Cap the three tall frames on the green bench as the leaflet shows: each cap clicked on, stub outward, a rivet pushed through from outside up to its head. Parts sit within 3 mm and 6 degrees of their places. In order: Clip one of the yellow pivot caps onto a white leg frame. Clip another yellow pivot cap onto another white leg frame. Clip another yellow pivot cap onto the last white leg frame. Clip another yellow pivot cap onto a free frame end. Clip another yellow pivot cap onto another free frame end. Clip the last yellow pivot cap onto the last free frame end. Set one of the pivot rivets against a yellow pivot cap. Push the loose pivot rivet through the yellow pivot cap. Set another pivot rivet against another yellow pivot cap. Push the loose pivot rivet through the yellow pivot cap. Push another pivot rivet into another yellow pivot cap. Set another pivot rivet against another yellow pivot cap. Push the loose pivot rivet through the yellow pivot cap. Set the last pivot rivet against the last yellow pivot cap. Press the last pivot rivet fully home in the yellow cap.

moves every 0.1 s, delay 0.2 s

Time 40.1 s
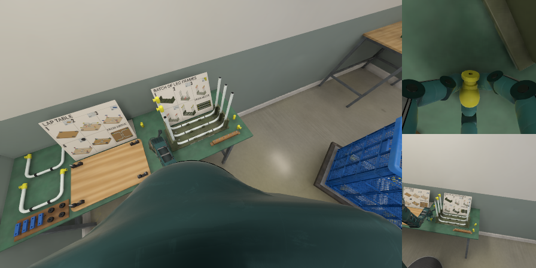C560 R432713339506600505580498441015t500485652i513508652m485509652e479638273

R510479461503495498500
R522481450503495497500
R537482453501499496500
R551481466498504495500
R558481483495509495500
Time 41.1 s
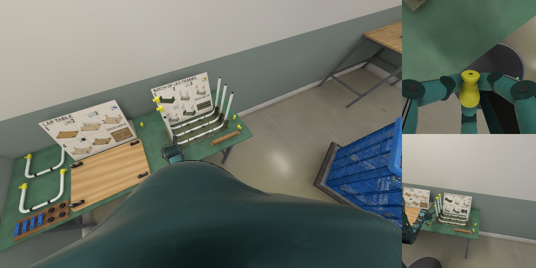C560 R465692318515599500573488433015t500485652i513508652m485509652e496644247

R555473532501516496500
R553471533503515496500
R553469532505514496500
R552467531506513496500
R550465530507511496500
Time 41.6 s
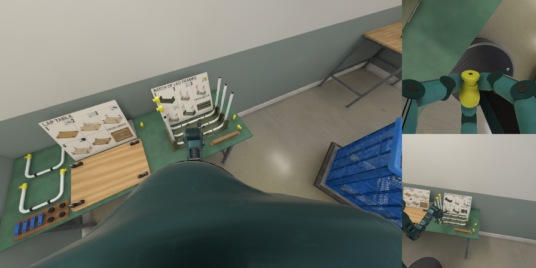C560 R497677334520598494549485414015t500485652i513508652m485509652e496643262

R549462529508509496500
R547460528508508496500
R545458528508508497500
R541456528508507497500
R539453529508506498500
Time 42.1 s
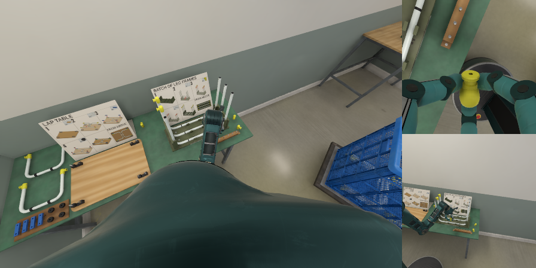C560 R522658350525597503531495405015t500485652i513508652m485509652e504637280

R534451532506505499500
R529450535504505501500
R521450540501506503500
R513452545499507507500
R505461548497507510500
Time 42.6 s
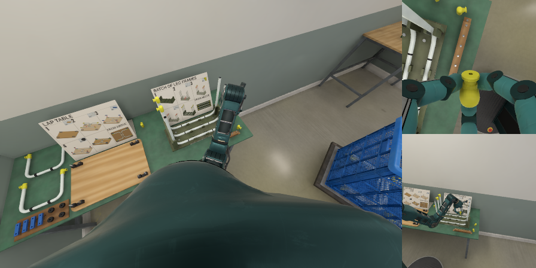C560 R541633367526596510521505402015t500485652i513508652m485509652e515622302

R499474548496507511500
R496487543496507511500
R495497534497506510500
R496502522498504508500
R497503512
